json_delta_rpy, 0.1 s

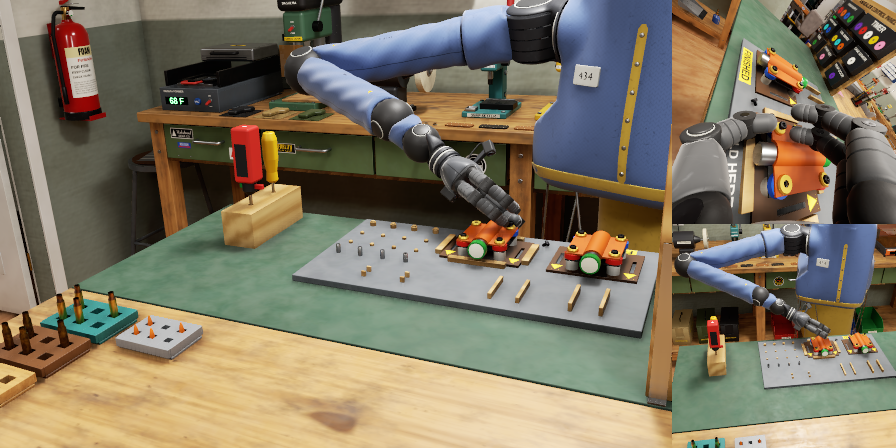R 507 37 63, 8 92 -38, 80 17 58, 15, tips 0 -20 159, 15 17 160, -15 18 161. Camera 1516 794 515, -59 -74 -34, -77 64 -6

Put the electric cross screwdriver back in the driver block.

{"arm": {"position": {"x": -0.8, "y": -2.4, "z": 2.6}}}
